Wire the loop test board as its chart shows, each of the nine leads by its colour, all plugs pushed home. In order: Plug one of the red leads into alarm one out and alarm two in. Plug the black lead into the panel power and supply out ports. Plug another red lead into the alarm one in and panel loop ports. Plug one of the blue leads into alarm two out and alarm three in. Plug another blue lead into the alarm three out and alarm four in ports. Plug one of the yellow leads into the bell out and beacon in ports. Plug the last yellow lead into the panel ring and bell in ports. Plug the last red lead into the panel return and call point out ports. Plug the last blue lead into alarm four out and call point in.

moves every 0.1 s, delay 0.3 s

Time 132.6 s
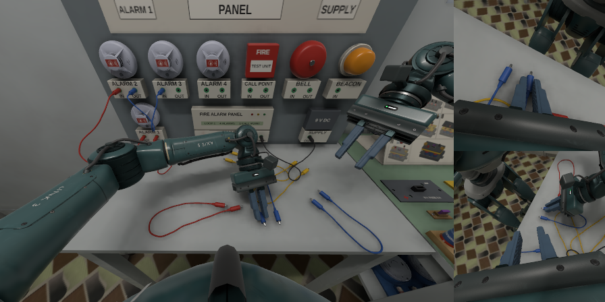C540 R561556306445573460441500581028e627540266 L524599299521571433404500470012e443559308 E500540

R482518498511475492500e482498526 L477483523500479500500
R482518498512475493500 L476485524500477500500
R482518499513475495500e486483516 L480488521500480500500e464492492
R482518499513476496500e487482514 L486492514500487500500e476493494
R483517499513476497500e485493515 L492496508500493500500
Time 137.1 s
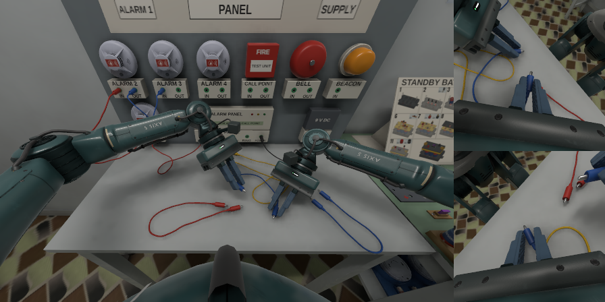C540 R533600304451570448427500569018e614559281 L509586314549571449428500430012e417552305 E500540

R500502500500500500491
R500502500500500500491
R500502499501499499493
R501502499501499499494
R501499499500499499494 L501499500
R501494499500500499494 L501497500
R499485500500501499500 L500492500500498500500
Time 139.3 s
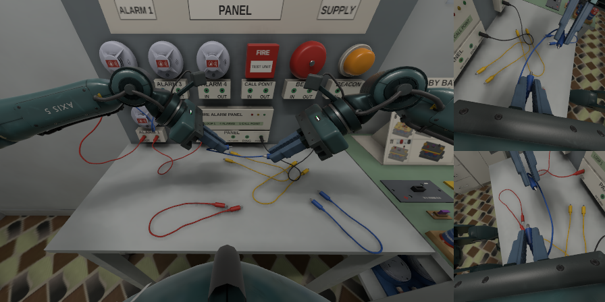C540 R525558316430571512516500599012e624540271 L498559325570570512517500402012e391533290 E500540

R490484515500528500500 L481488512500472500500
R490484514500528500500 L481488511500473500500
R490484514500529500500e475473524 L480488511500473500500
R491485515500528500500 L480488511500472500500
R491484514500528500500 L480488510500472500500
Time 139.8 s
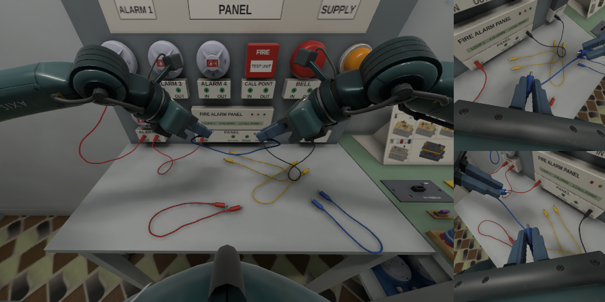C540 R520549324445570545564500577012e619531278 L487553331555570546564500423012e386525283 E500540

R491484514499529500500 L480488510500472500500
R490484514500527500500 L480488511500474500500e512482504
R490484514500526500500 L480488512500475500500
R490484515500522500500 L479487517500479500500
R489484517500515500500 L478485526500485500500
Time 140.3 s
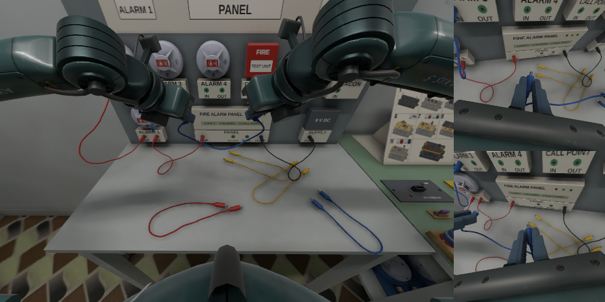C540 R515540332476571567594500533012e601517292 L476546337524570567594500466012e390517284 E500540

R490487520500508500500 L481488532500492501500
R491493523 L485493535500497501500
R494500525 L490500534
R497506526 L495506531
R500509523 L499509524
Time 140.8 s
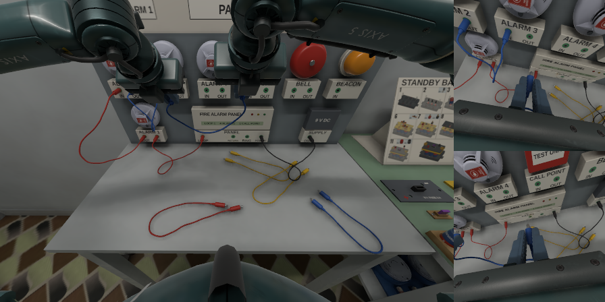C540 R509532341501571571600500499012e582507298 L465539349501570571600500499012e394512286 E500540

R500508516 L500508516
R500504508 L500504508
R500501503 L500502503
hold
R500500500 L500500500
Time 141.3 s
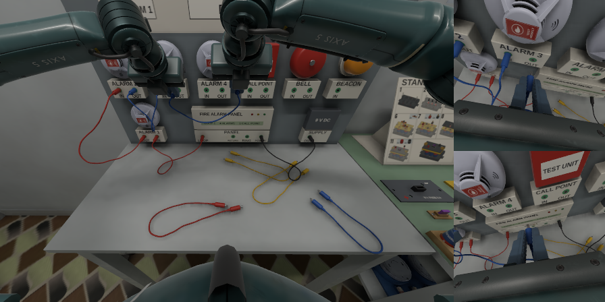C540 R507534354501571571600500499012e579510300 L462541364500570571600500499012e397515290 E500540

hold
hold
L500500504e502497500
Re500496498 L500500509
L500500511
L500501511
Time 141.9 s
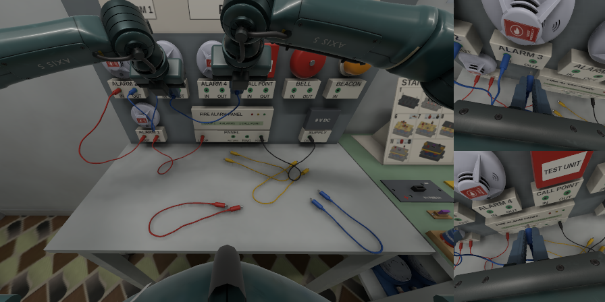C540 R507535355500571571600500499012e579511300 L462542365500570571600500499012e397516290 E500540

L500500510
L500500509
L500500508
L500499509
L500499511
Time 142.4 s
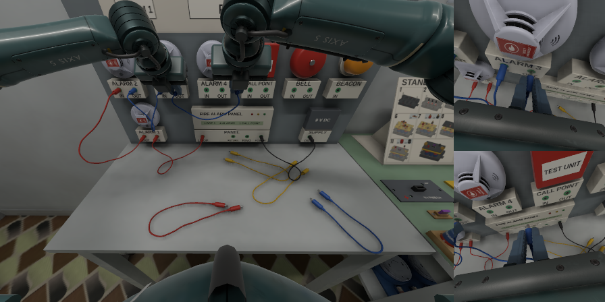C540 R507535355500571571600500499012e579509300 L462542371500570571600500499012e399515292 E500540

L500499511
L500499509502499499500
hold
hold
L500500504
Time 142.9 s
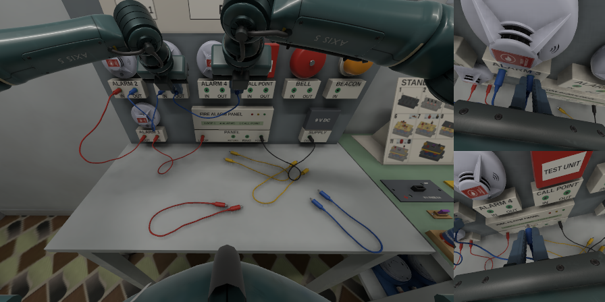C540 R507534355500570571600500499012e579509300 L463542373500571570600501499012e401516293 E500540

L500500501502500500516
hold
hold
hold
L500499499
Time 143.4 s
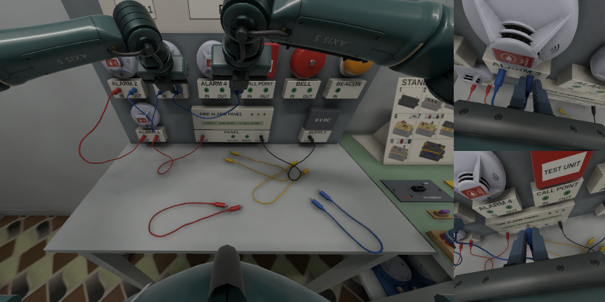C540 R507535355500571571600500499012e579509300 L462542373500571571600500500019e401516293 E500540

L499497496
L499493491
L499487485
R499500500 L498482479
R493501501 L493483473
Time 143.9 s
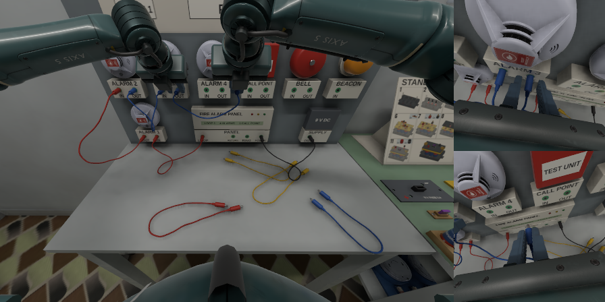C540 R507535355500571571600500499012e579509300 L462541372500570571600500500028e400516293 E500540

R486501503 L485486470
R474502506 L477489466e474497475
R465504508 L472492464
R461506510501500500500 L470494465499500500500
R464507513 L473495469
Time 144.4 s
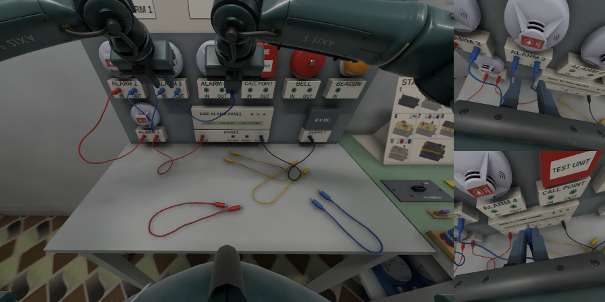C540 R503535356501571571600500499012e576509301 L457533358500570571600500500028e394513286 E500540

R474508515 L480496477499501500500
R485509516 L487498485
R494508514 L494499493
R499506509
R500503504
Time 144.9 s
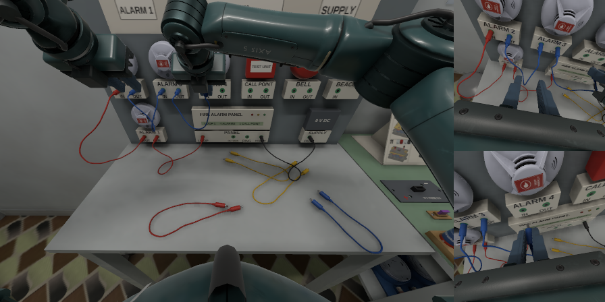C540 R486539363501570571600500499012e558511304 L444530342501570571600500499028e380516272 E500540

hold
R500500500
hold
R500500501
R500500505
R500500508
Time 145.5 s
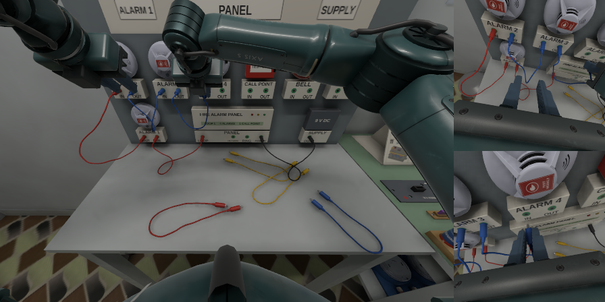C540 R484541366500570571600500499012e555513305 L443530341501571571600500499028e379516270 E500540

R500501510
R500501511
R500500511
R500499509
R500499508
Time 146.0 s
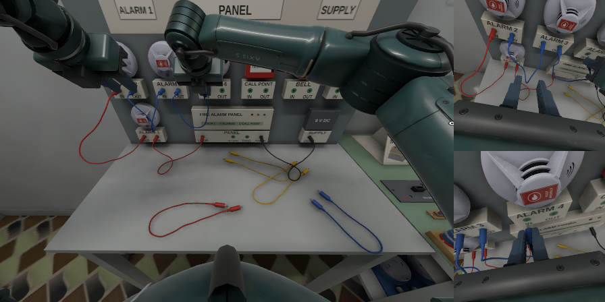C540 R484542370501570571600500499012e554514305 L443530341501571571600500499028e379516270 E500540

R500499510
R500500511
R500500512
hold
hold
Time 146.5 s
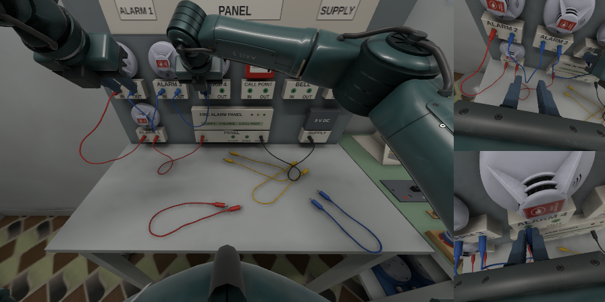C540 R484542373501571570600500499012e552515305 L443530341501570571600500499028e379516271 E500540

hold
R500500505
R500500502502499500516
R500500501
hold
hold
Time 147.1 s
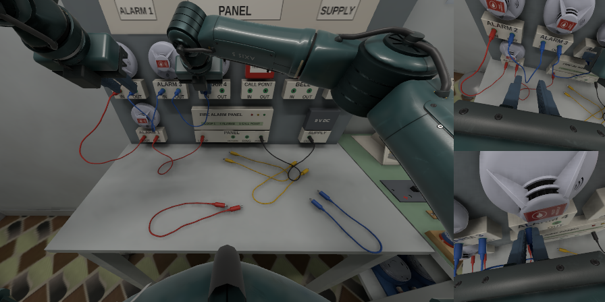C540 R484542374501571570600500499012e551515305 L443530341501571571600500499028e379516270 E500540

R500499499
R500496495
R500491490
R501485482500499500500
R504481475500497500500 L501500500
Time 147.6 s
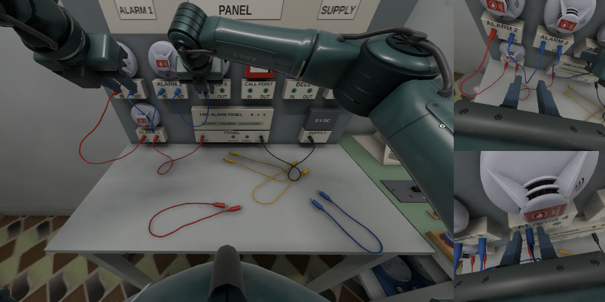C540 R485541374501570571600500500028e552515305 L443530341501571571600500499028e379516270 E500540

R512482469500492500500 L509500501500503500500
R519486465499486500500 L519500503500508500500
R525491464499481500500 L534500505500514500500
R528497465500479500500 L546500506500519500500e515493517
R528511473499480500500 L551500507500521500500
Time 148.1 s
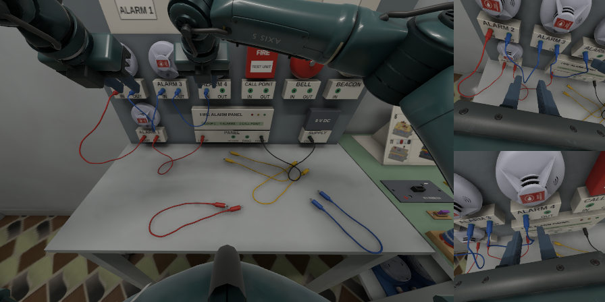C540 R488533361494570571600500509028e560510303 L446530341503571571600500495028e380516271 E500540

R525525482499481500500 L550499507500520499500
R520539492499484500500 L538500506500515499500
R517548499499486500500 L524500503500510500500
R517551502500487500500e532533489 L511500501500506500500
R517551502500487500500e528530487
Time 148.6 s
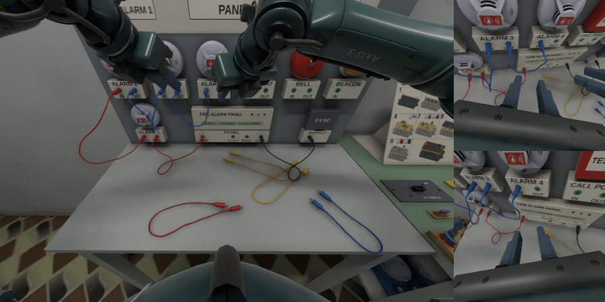C540 R502538346469570564590500544028e589516299 L470530345527571565592500462028e388513281 E500540

R516549502500488500500e525528486 L500500500
R515546502500489500500
R512535501500491500500
R508522500499494500500
R504511500
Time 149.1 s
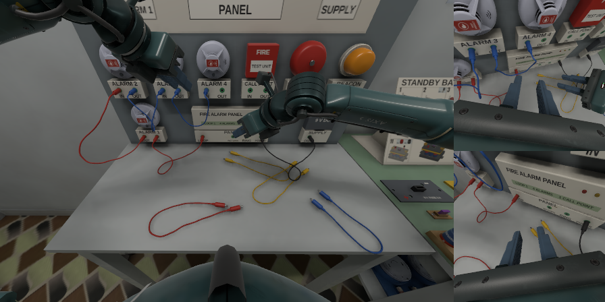C540 R511566347454570555577500564028e605533293 L475530345532571563589500455028e391513284 E500540

hold
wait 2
B500499500
B499496500
B497490500
B495484500
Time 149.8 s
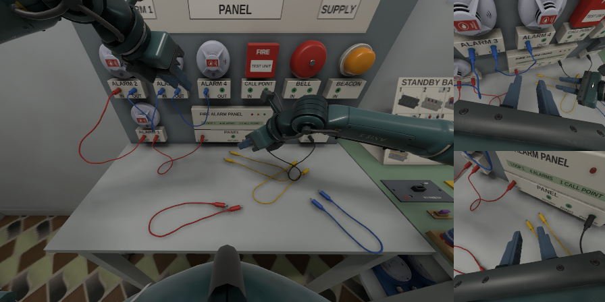C540 R514574347451571551572500570028e610540289 L475529345532571563589500455028e391514284 E500540

R501500500 B494480500
B494476500
B493472500
B492469500
B491467500
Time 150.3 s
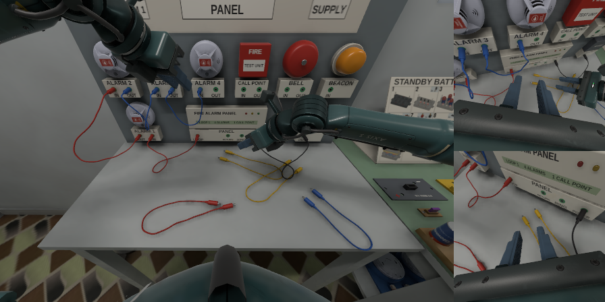C540 R514574347451571551572500570028e609540289 L475529345532571563589500455028e391514284 E500540

B491465500
B490464500
B490464500
B491465500
B491467500
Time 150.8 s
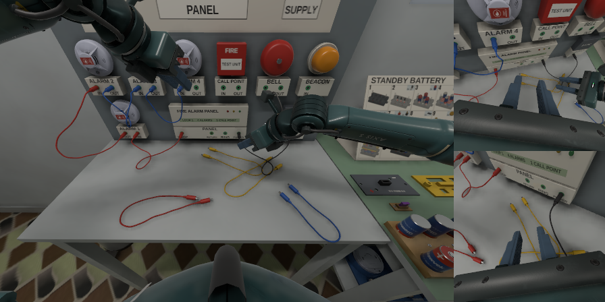C540 R514574347451571551572500570028e610540289 L475530345532571563589500455028e391514284 E500540

B492470500
B493472500
B494476500
B494480500
B496485500
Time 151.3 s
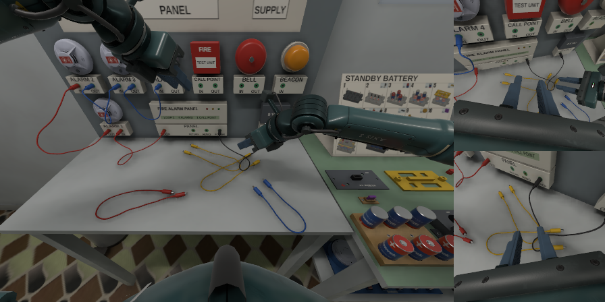C540 R514574347451571551572500570028e609540289 L475529345532571563589500455028e391514284 E500540

B497490500
B499495500
hold
hold
hold
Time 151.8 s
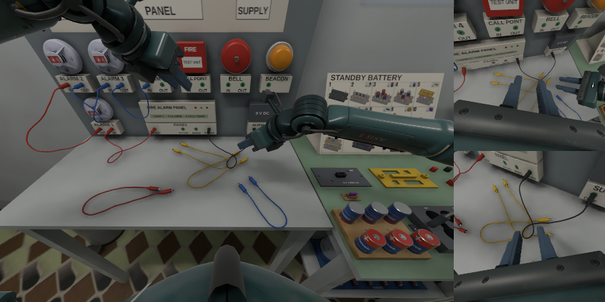C540 R514574347451571551572500570028e609540289 L475529345532571563589500455028e391513284 E500540

hold
R501500500 L501501500
R507499498 L504507500500502500500
R517499495 L509516501500504500500
R530498491 L516528502500506500500
R540497488 L522538502500508500500
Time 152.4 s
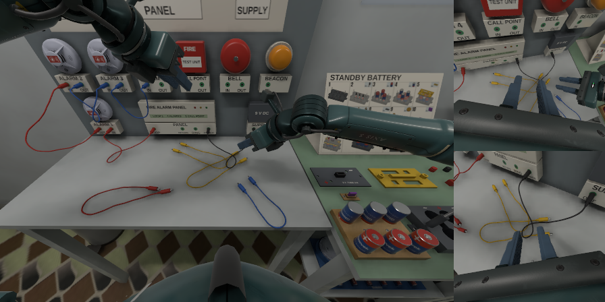C540 R514574347451571551572500570028e610540289 L475530345532571563589500455028e391514284 E500540

R547496487 L525544502500510500500
R549496486 L526546502500510500500
R550496486 L527548503500510500500e510518514
R550496486 L527547502501510500500
R550496486 L526546502500510500500
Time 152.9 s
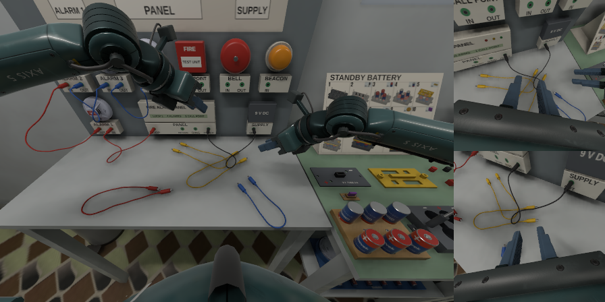C540 R532573342451571551572500570028e622540274 L484546346539571558583500444028e393521289 E500540

R551496485 L526547503500511500500
R550497485 L525545503500510499500
R549499484 L523542502500509499500e516519511
R545504483 L517532501501507500500e512514508
R538508481 L511520501501505500500
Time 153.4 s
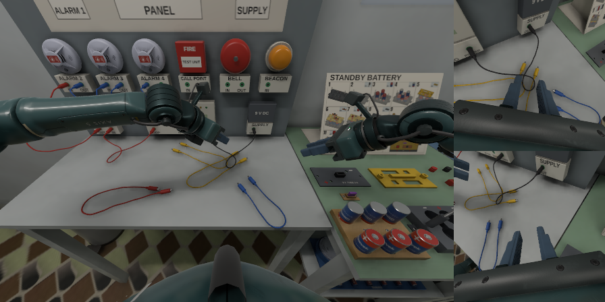C540 R560570334451571551572500570028e633540247 L499572348550571549570500429028e400533297 E500540

R526509483e500499471 L505509500
R517509488e500502481
R508505495e499501493
Re500500499
hold
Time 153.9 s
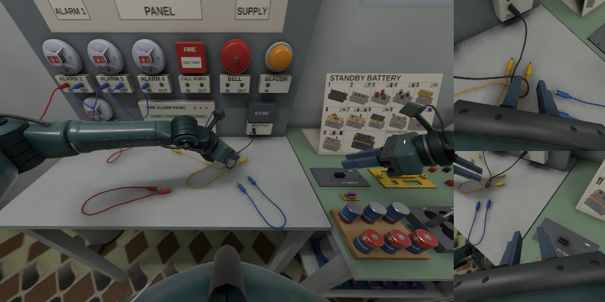C540 R581573324450571551572500570028e635539226 L507587348556571544562500421028e406541301 E500540

hold
L505506504
L511512509500501500500
L516519513500502500500
L519522514500502500500
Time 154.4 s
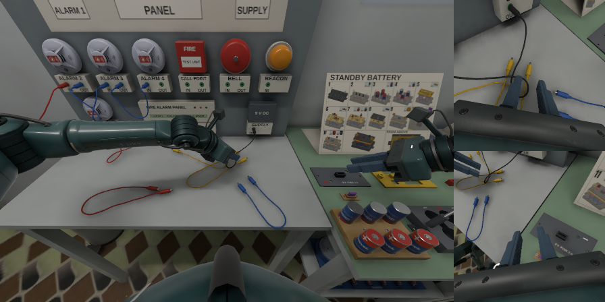C540 R583574323451571551572500570028e634539224 L508587348556571544562500421028e406540301 E500540

L516522512
L511518509500501500500
L506512505
L502508502e503500501
L501504500e502498501
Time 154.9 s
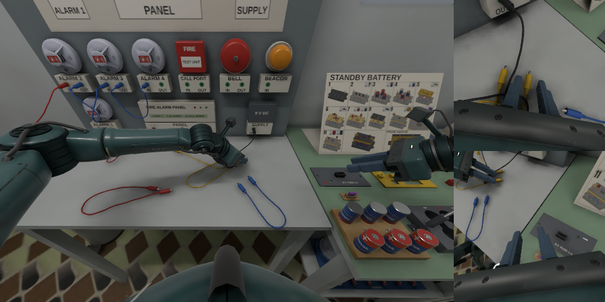C540 R583574323451571550572500570028e634539224 L516598355557571542559500419028e415546305 E500540

Le503502501
hold
hold
L501503500500500501472
hold
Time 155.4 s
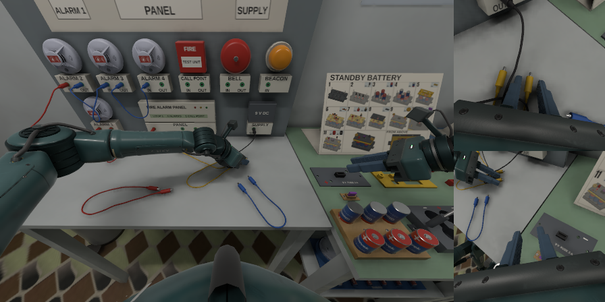C540 R583574323451571551572500570028e635539224 L517600356557570542559500419028e417547305 E500540

hold
L499503503500499500500
hold
hold
hold
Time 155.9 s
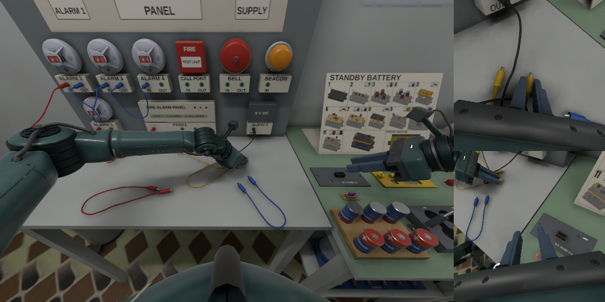C540 R583574323451571551572500570028e634539224 L518600356557571542559500419012e417547306 E500540

L502502504
L507499507
L512494508
L513488504501500499500
L506483491502499498500
L498480477503499496500
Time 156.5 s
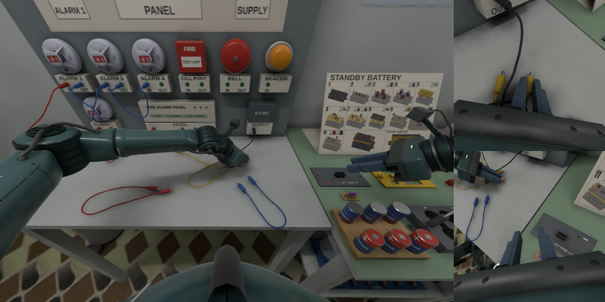C540 R583574323451571550572500570028e634539224 L520600357557571542559500419011e419547306 E500540

L490477467503499495500
L485476459503500495500e470497488
L483475457504500495500e469496486
L484474459504499495500
L485469468503499495500
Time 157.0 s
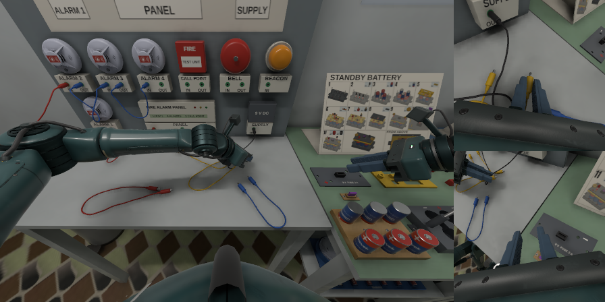C540 R583574323451571550572500570028e634539224 L519589347561565546560500420011e415546305 E500540

L487463480503499496500
Re499500500 L489456493503500497500e485477491
L491451504502500497500e489470492
L491447509502500497500e489471491
L491448510502500497500e492474491
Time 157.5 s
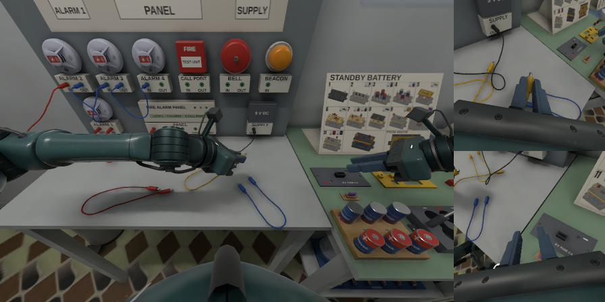C540 R583574323451571550572500570028e634539224 L511572330565556551561500421011e400543298 E500540

L491446511502499497500
L491446511502499497500
L491448510503500497500
L491447510503500496500
L491447510503499497500e499482494
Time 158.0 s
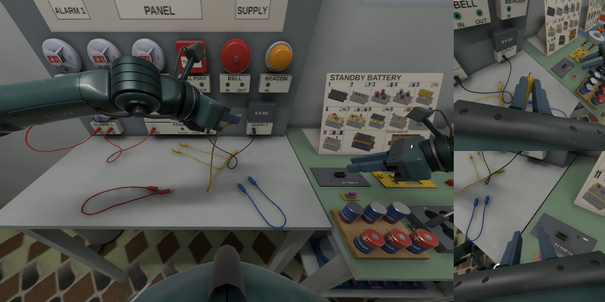C540 R583574323451571551572500570028e634539224 L506543335568550554562500422011e395528293 E500540

L491448510502499497500e500481494
L491448510502500497500e503483496
L491447510503500497500
L491447510503499497500
L491448510503499497500
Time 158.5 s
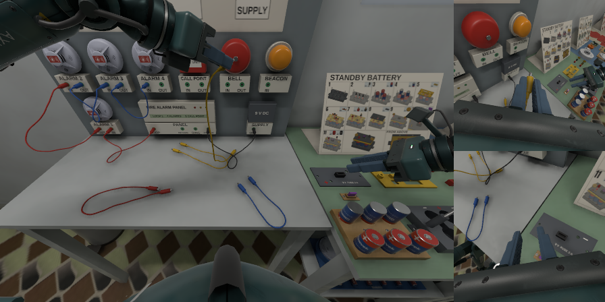C540 R583574323451571551572500570028e634539224 L501513340570544556562500422011e395518289 E500540

L491448510503499497500
L493451510502499497500
L502459508502500497500
L511470506502500498500
L522483504
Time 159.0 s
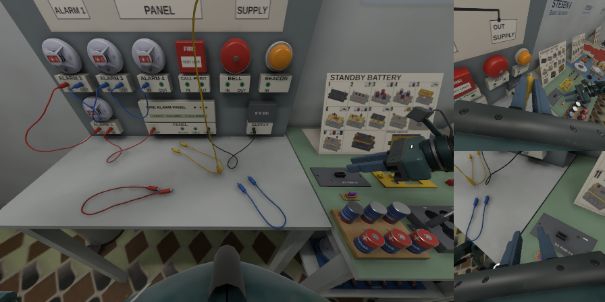C540 R583574323451571551572500570028e634539224 L496485346572537559563500422011e399510289 E500540

L531493502
L536498501
L536500501e524488504
L537500501
L537500501
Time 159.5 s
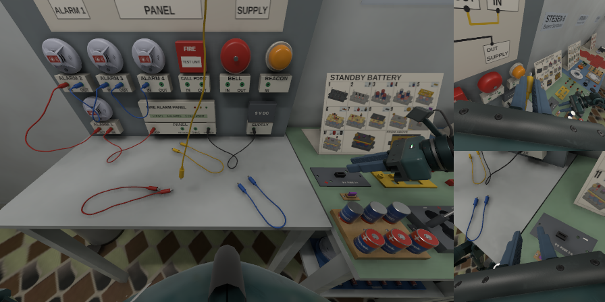C540 R583574323451571551572500570028e634539224 L506473348573535559563500422011e411502292 E500540

L537500501
L536499500
L536500500
L536500501
L535500501
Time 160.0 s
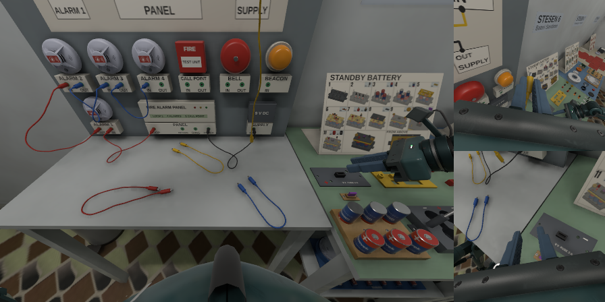C540 R583574323451571550572500570028e634539224 L527473348573535559563500422011e426496294 E500540

L532500500
L524499500
L515499500
L506500500
hold
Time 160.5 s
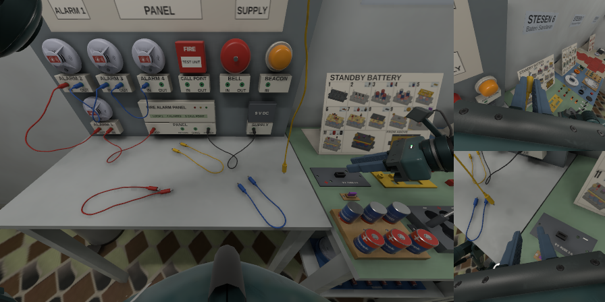C540 R583574323451571550572500570028e634539224 L546474348573535559563500422011e444493295 E500540

L500500500
hold
hold
hold
hold
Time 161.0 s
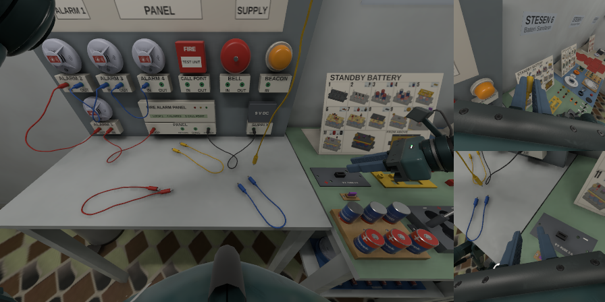C540 R583574323451571550572500570028e634539224 L549473349573534559563500422011e448493294 E500540

hold
hold
hold
hold
hold
